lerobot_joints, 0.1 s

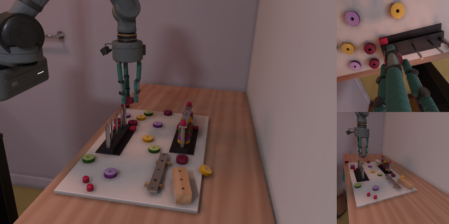R joints 17 -65 29 119 -9 36 9, 427 198 150, 1 1 -100, 50 -87 -1, 34. Torso joints 891. Base. Camera 722 -754 504, -15 91 -38, 98 17 3
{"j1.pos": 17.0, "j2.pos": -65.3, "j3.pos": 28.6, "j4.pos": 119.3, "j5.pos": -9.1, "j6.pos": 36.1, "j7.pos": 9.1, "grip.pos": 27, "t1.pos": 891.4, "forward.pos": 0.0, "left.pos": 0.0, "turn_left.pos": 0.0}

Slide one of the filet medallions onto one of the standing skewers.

{"j1.pos": 18.2, "j2.pos": -66.0, "j3.pos": 26.5, "j4.pos": 121.7, "j5.pos": -9.1, "j6.pos": 36.5, "j7.pos": 8.4, "grip.pos": 22, "t1.pos": 891.3, "forward.pos": 0.0, "left.pos": 0.1, "turn_left.pos": 0.0}
